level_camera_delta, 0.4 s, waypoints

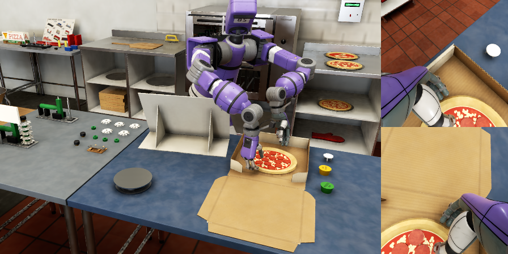R 293 703 1227, 46 79 41, -52 61 -59, 41, tips 15 19 124, 23 74 126, 6 76 126, -10 40 66. L 435 690 1388, -15 75 -65, -53 -61 -59, 40, tips 15 -20 125, 23 -75 126, 6 -74 125, -10 -40 66. Base. Camera 1570, 0 41 91, 100 -1 0

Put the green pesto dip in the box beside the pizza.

R500434499491500509499t500499500m500499500r500500501 L524448502515512489501t500500500i500500500m500500500r500500500 B500500500
